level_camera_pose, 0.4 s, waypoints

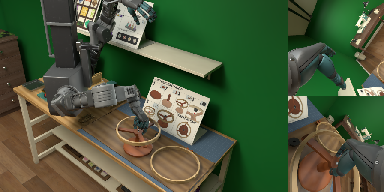R 1 966 1239, -17 96 -20, 75 -1 -67, 30, tips 15 15 124, 15 74 125, 7 45 63, -10 43 55. L 11 365 1304, 56 83 0, -52 36 77, 96, tips 15 12 123, 21 -106 124, 4 -106 125, -13 -107 122. Base. Camera 1098, 1 51 86, 100 -3 0
R500741560483596480575499433030t500500500i500500500m500500500r500500500 L503591576556583500448536577096t500500500i500500500m500500500r500500500 B500500500

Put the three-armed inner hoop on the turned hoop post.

R500741560483596480575499433048t500487500i500516500m500499507r500499505
